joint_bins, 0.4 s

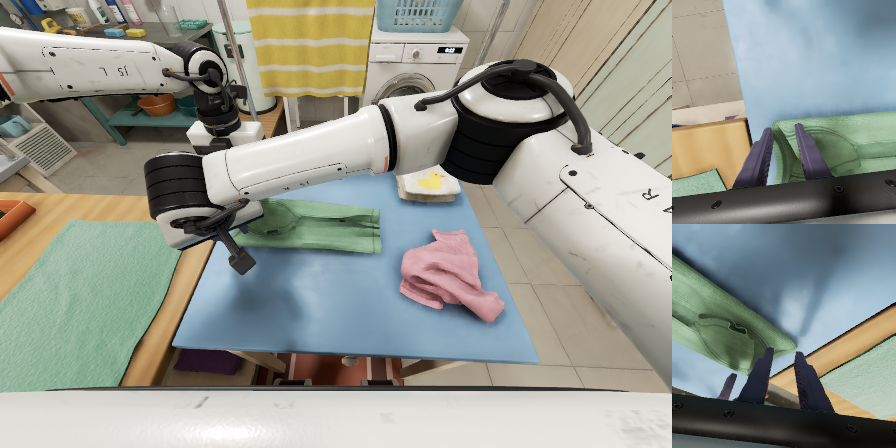R joints 96 -15 -99 87 -113 71 -103, 421 216 846, 43 25 -87, -52 86 -1, 32. L joints 109 31 -119 79 -70 76 39, 543 209 844, 0 0 -100, -4 -100 0, 34. Torso joints 266. Base. Head 0 52. Camera 145 0 1227, 61 0 -79, 0 -100 0

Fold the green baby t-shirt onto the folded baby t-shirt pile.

121 127 120 126 121 122 131 63 124 127 121 130 127 117 131 67 129 128 128 128 128 128
